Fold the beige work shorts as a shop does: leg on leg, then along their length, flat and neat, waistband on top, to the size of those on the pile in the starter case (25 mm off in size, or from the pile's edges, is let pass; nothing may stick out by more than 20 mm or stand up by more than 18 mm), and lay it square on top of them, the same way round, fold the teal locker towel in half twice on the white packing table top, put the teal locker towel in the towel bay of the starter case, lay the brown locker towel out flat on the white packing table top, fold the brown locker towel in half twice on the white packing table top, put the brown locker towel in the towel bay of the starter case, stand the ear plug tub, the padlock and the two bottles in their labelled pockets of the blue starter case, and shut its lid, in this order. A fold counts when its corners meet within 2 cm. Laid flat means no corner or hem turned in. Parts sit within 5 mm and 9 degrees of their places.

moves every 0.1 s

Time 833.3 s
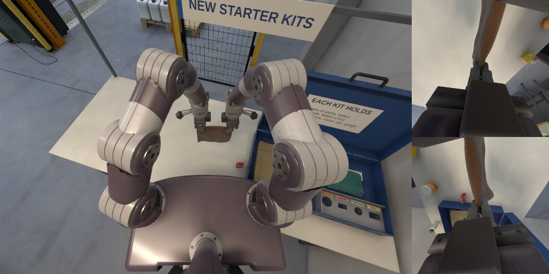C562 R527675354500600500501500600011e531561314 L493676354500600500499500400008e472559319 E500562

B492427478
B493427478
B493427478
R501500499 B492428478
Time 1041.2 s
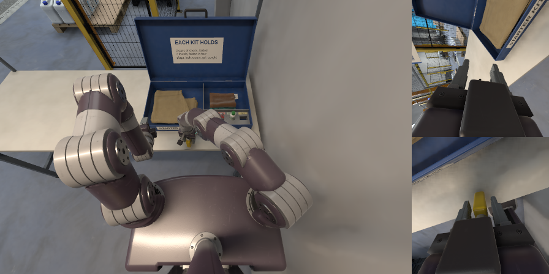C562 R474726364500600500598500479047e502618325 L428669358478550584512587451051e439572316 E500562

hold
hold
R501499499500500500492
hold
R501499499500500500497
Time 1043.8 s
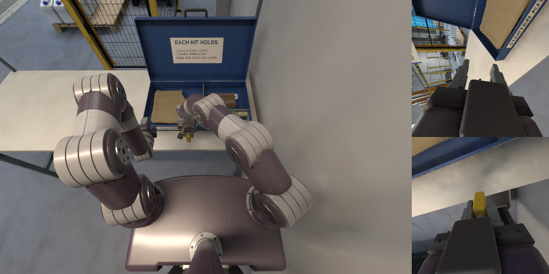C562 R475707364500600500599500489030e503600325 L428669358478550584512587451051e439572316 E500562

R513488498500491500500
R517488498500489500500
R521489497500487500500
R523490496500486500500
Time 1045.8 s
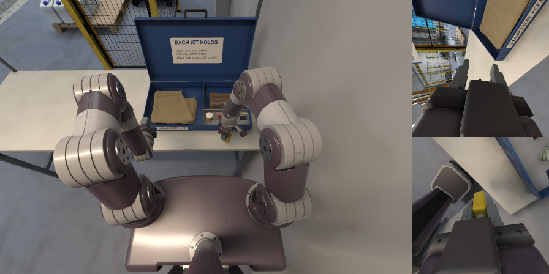C562 R527695355500600500555500584030e532575326 L427669358478550584512587451051e438572317 E500562

R523497493500487500500
R523498492500487500500
R522498492500488500500
R522498492500488499500
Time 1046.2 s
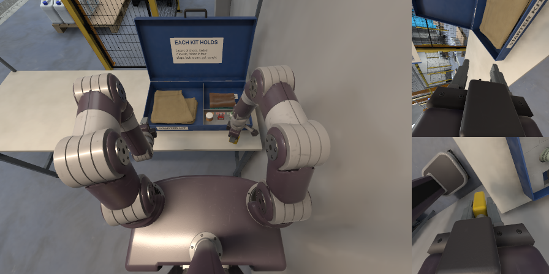C562 R536695352499600500537500593030e539573325 L427669358478550584512587451051e438572317 E500562

R521498493500488499500
R520498493500489500500
R519498493500490500500
R519498492500490500500
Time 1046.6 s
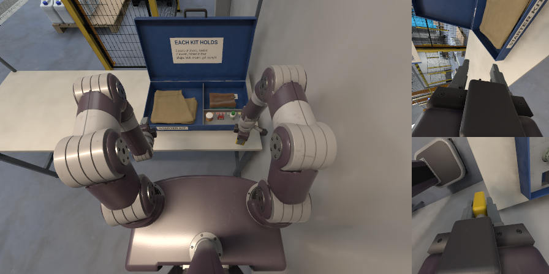C562 R545694349499600500521500598030e545572324 L427669358478550584512587451051e438572317 E500562

R518499493500490500500
R516499494500491500500
R515499494500492499500
R514499494500493499500
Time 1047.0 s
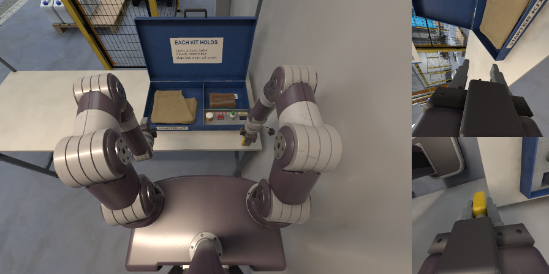C562 R552694347500600500507500600030e550571323 L427669358478550584512587451051e438572317 E500562

R512499494500493500500
R511499495500494500500
R506499497
R502499498
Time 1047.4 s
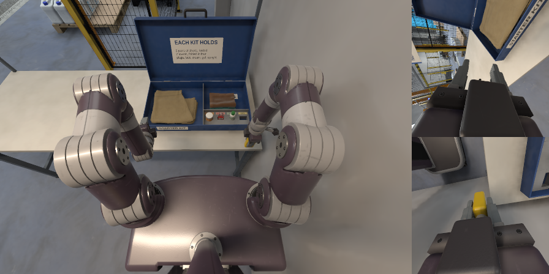C562 R556694346500600500501500600030e553571323 L427669358478550584512587451051e438572317 E500562

hold
hold
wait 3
R499499499
hold
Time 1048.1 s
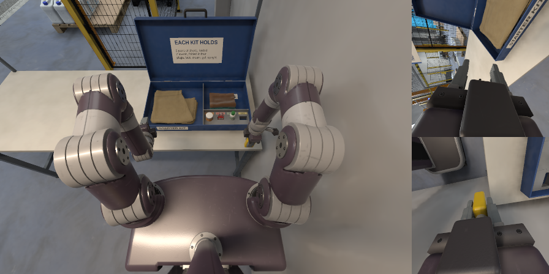C562 R556694346500600500501500600030e553571323 L427669358478550584512587451051e438572317 E500562

hold
hold
B503500500
B511500500
B522500500
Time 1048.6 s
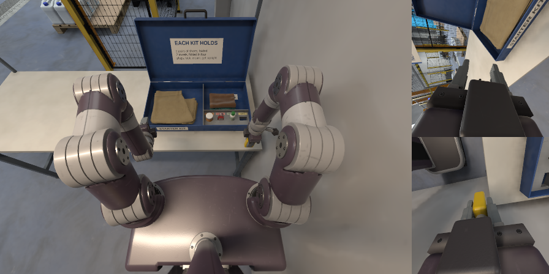C561 R556694346500600500501500600030e553571324 L427669359478550584512587452051e438572318 E500562

R500500503 B533499499
B543499499
B550499499
B555499499
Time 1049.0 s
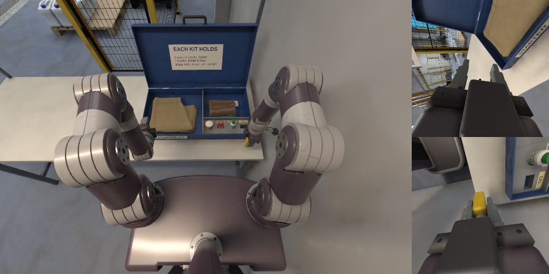C562 R556694346500600500501500600030e553571323 L427669359478550584512587452051e438572317 E500562

B557499499
B558499499
B555499499
B550499499
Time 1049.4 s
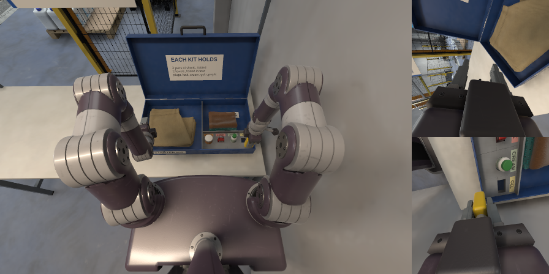C562 R556694345500600500501500600030e553571322 L427670358478550584512586451051e438572316 E500562

B542499499
B532500500
B522500500
B510500500
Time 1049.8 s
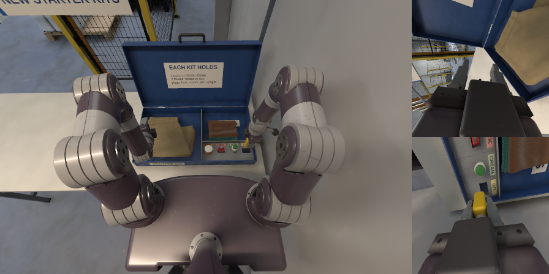C562 R556694344500600500501500600030e553571320 L427670357478550584512586451051e438572314 E500562

hold
hold
hold
hold
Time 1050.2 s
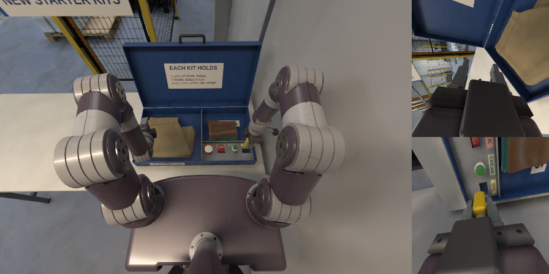C562 R556694346500600500501500600030e553571323 L427669358478550584512587452051e438572317 E500562

hold
hold
hold
hold
